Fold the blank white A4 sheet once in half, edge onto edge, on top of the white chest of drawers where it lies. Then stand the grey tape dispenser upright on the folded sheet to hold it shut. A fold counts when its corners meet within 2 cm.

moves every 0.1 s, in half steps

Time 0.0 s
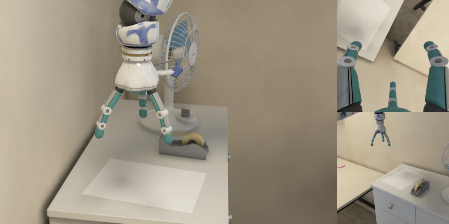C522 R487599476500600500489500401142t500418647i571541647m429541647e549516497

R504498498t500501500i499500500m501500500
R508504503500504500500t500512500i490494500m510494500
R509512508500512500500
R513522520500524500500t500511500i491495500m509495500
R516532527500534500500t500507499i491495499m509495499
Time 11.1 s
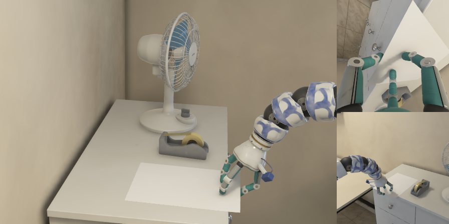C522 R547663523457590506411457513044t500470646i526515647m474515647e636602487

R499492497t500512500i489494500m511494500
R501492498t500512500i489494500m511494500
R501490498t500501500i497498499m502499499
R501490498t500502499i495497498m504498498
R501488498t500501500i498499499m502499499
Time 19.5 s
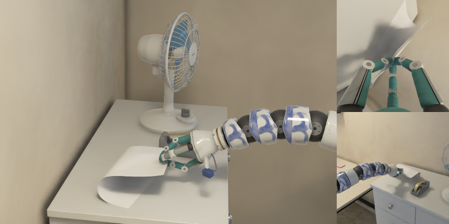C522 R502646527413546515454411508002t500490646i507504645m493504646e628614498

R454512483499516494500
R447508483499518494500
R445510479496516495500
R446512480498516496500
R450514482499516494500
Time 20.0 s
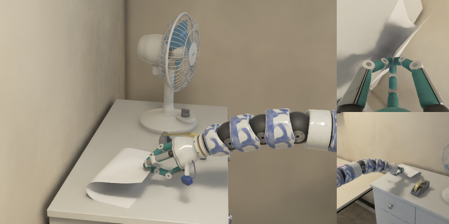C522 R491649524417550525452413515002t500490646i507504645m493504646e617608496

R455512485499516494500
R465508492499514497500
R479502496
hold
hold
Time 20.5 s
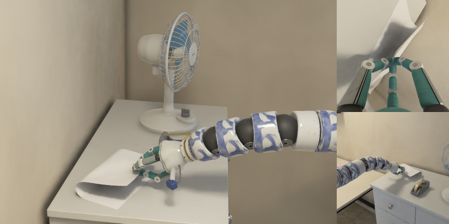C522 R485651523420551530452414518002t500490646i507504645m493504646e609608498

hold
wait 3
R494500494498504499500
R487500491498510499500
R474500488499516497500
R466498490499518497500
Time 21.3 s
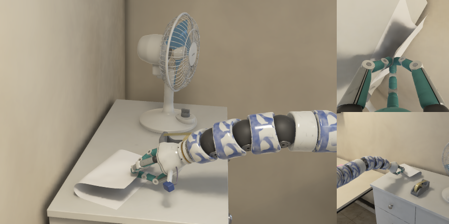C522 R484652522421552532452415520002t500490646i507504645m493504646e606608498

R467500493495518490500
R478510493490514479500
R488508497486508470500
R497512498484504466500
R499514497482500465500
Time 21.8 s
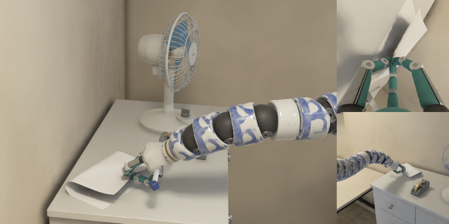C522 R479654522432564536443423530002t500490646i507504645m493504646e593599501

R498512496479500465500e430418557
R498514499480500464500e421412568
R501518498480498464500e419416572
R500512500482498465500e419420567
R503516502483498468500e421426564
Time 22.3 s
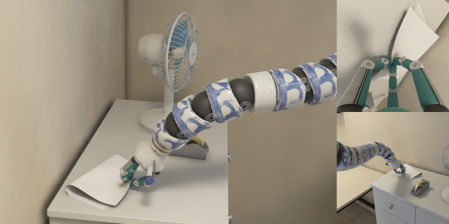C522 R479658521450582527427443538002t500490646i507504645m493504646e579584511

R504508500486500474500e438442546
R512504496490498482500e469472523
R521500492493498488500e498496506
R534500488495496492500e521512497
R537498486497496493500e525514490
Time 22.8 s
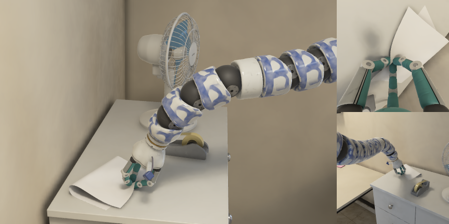C522 R482660520460590520420455541002t500490646i507505645m493505646e574579516

R539498487497494493500e531516489
R540496483497494493500e527514484
R541498484497494493500e533512485
R539498487497494493500e526512486
R532498487e524506489
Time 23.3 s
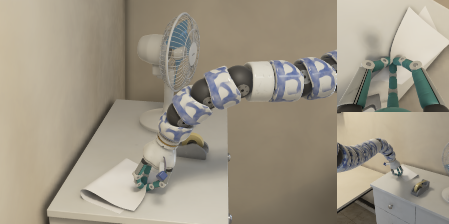C522 R490660518463592516417460539002t500490646i507505645m493505646e581583513

R523498491e515504491
R513500494499498497500e507502497
hold
hold
hold
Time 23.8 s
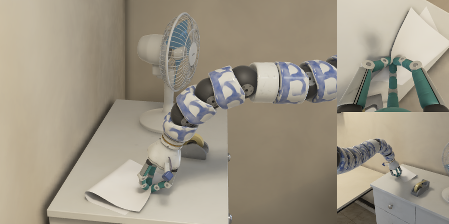C522 R492660517465592515416462537002t500490646i507505645m493505646e583583511

hold
Rt500499500i502500500m498500500
R502496497499500497500t500490501i510506502m490505501
R502496497497500493500t500480500i519511501m481510501
R502496497496500491500t500480500i520511501m480511501
R504498498495500490500
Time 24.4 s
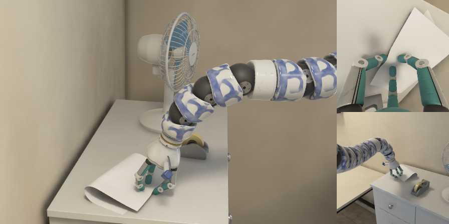C522 R492659517467593514415464538034t500473647i521513647m479512647e581582513

R504498498496500488500t500493500
R506498499496500488500m497502500
R504496498494500487500t500495501i501501500
R504496498493500488500
R504496498495500490500
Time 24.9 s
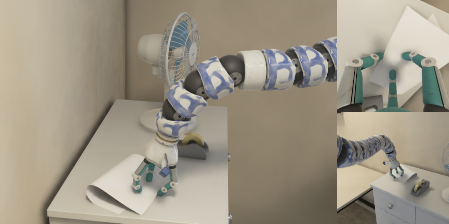C522 R493659516475596511412473539050t500466647i529516647m471516647e575576518

R503496499496500491500
R504496498497500493500t500501500
hold
R502494497t500495500i505503500m495503500
R502486497t500483500i516509500m484509500
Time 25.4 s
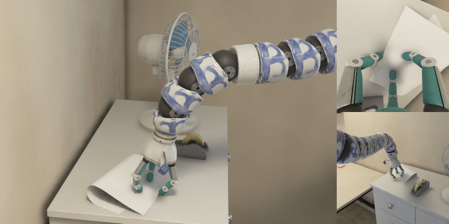C522 R494659516479597509411477539052t500465647i529517647m471517647e572573521

R505476496t500476500i521512500m479513500e504490500
R508460495502500501500e513486494
R510448495502500504500m490506499
R517442499
R522440510503498502500
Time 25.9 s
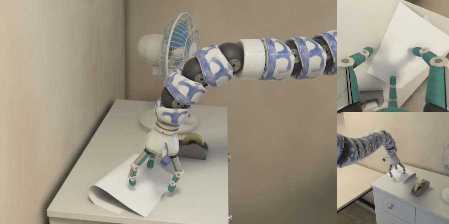C522 R495652516478597510411476539099t500442647i550529647m450529647e576571519

R529440533506496502500
R537444554508494498500
R547456571509492494500
R548458588509490494500
R551468592510490492500e527504496
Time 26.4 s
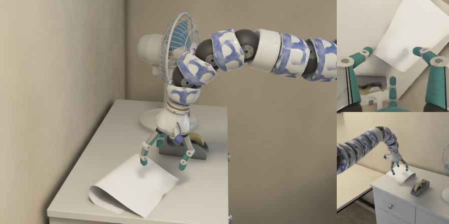C522 R502642527478597513409475534100t500442647i550529647m450529646e584570516

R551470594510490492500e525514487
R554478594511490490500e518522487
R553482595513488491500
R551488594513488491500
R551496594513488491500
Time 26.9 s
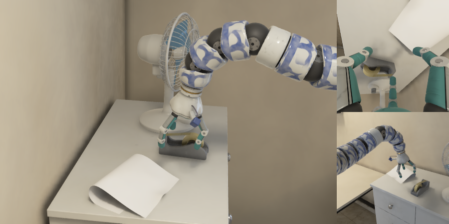C522 R512637547482597517406478526100t500442647i550529647m450529646e588573515

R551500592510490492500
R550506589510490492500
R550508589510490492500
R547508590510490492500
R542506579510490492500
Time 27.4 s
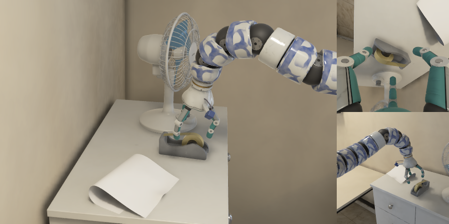C522 R522639565485597522403482517100t500442647i550529647m450529646e591577520

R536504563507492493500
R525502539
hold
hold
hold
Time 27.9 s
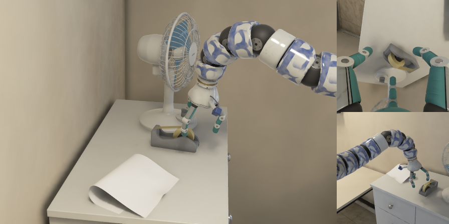C522 R526640574488596524402484513100t500442647i550529647m450529646e592579523

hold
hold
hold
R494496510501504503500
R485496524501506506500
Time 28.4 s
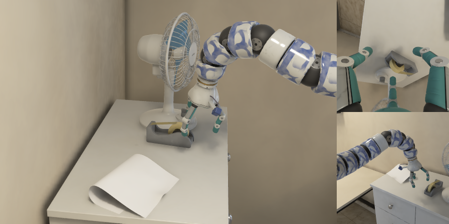C522 R526639574488596524402484514100t500442647i550529647m450529646e591579523

R475496543501512510500
R468498553501516513500
R466510554500516512500
R470526547497514508500
R482542531497510501500
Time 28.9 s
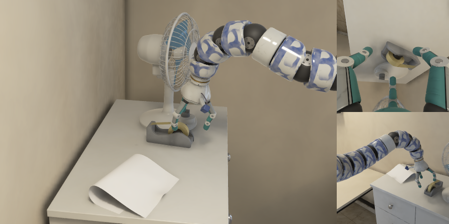C522 R519641584484595526405478523100t500442647i550529647m450529646e589579534

R494554517497506498500
R501556503498502496500
R501552498
R501548498
R501546498
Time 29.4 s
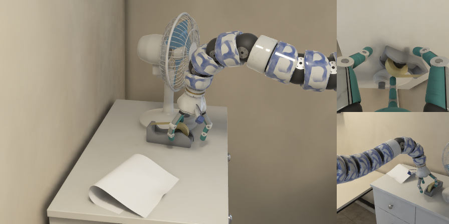C522 R518652586487596525405480526100t500442647i550529647m450529646e588583540

R501542498
R504532498
R504528498t500507500i496498500m506496501
hold
Ri496498500
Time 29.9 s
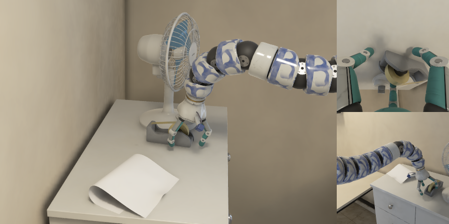C522 R518656586485595528406478525099t500446647i548528647m446533644e589586540

R501518498492500497500t500501500i496498500
Ri496498500
Ri496497500
Rt500495500i496497500m509493503
Ri496497500
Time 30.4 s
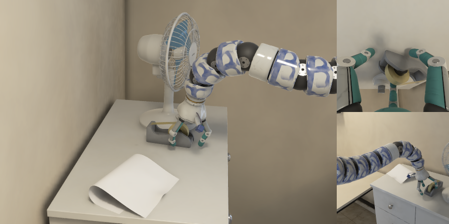C522 R518656586485595529406478525095t500445647i542524647m446533643e589587539

Ri496498500
Ri496498500m505496503
Ri496498500
Ri496498500
R502516501i496498500m505496504
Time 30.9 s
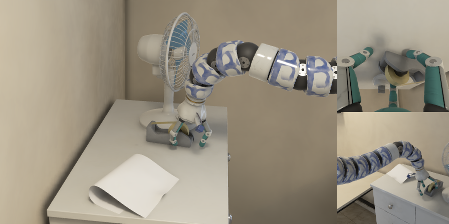C522 R518656586485595529406478525094t500443647i537521647m444533643e589587539

Ri495497500
Ri495497500m506496503
Ri495497500m506497503
Ri495497500m506497503
Ri495497500
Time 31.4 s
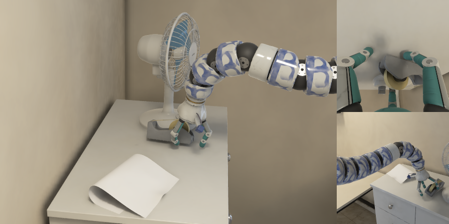C522 R519657587486595528406478525094t500443647i530517647m436534643e589587540

Ri495497500m508498503
Ri495497500m508498503
Ri495497500
Ri495497500m509498504
Ri495497500m509498504
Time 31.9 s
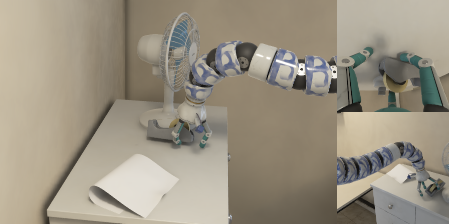C522 R519657587486595528406479526091t500443647i524514647m432535643e589587540

Ri495497500m509499504
Ri495497500
Ri495497500m509499504
Ri495497500
Ri495497500m509498504
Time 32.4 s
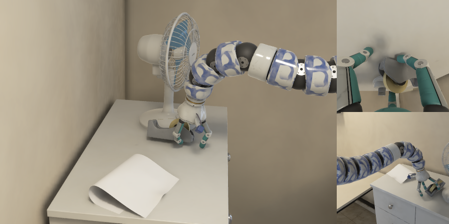C522 R519657587486595527406479526088t500443647i517510647m430537643e589587540

Ri495497500m508498503
Ri495497500m508498503
Ri495497500
Ri495497500
Rt500502499i498499499
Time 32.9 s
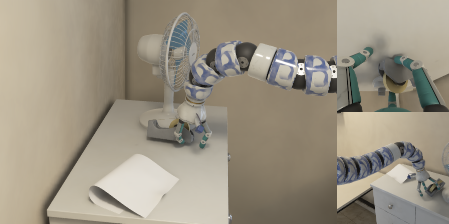C522 R518657587486595527406479526083t500443647i511506648m430537644e589587540

Rt500508500i492495495m516494505
hold
hold
Rt500502500
Ri493497496
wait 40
R500504496i494498497
R500502493t500494501i506505502m513496504
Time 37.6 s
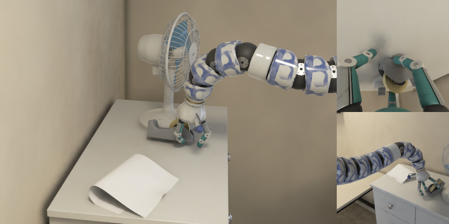C522 R518657587486595527406479526077t500451647i510504646m430537644e589587540

R499500487t500484501i534521506m507499504
R498496485t500474500i549530503m503502503
R496496481t500480500i550529499m502502503
R495494482t500487499i534519494
R496486483t500492499
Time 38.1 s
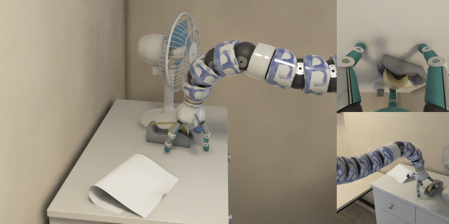C522 R517657584487596525405480526137t500424647i563536649m431539646e588586540

R498484480t500495499i507504497
R498484480
R498482485t500508500i496498500m502500501
R500476493t500515500i490494500
R499466502t500513500i490494500
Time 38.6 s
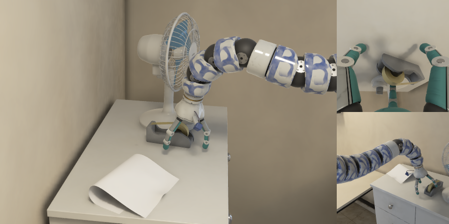C522 R517654581487596525405480526134t500428647i563536647m431540647e588584538

R498454511t500508500i496498500
R497446519498498499500i497498500
R495442530494492498500t500497501i493496501m508495502
R496444540488486500500t500496500i497499500m503498500
R497456546484482499500t500499499m509495499
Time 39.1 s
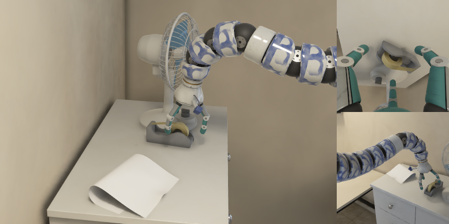C522 R516643587486597520404481522120t500432648i554531647m436537648e586579542

R497468541481480500500i502501499m507496498
R499480528486484500500t500503499m507496499
R499488513t500502500
Rt500506501i490494501m509495502
Rt500515501i480488500m519489501
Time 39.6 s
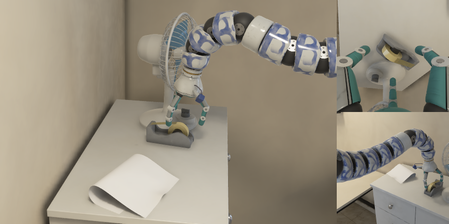C522 R515641592485598512403483515106t500438647i552530647m447531647e585574553

Rt500502500i496498500m505497500
Rt500495499i508505499m494503499
Rt500491499
hold
hold
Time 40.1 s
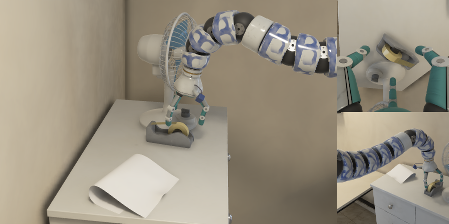C522 R515641592485598512403483515112t500436647i555532646m445532647e585574553

hold
R502510501506504499500t500507500i495497500m504498500
R501522503510508499500i495497500m504498500
R501538503515512498500e499518487
R501548503517514496500t500498500i499499500m500500499
R502552504515514498500t500503500i492495500m507496500
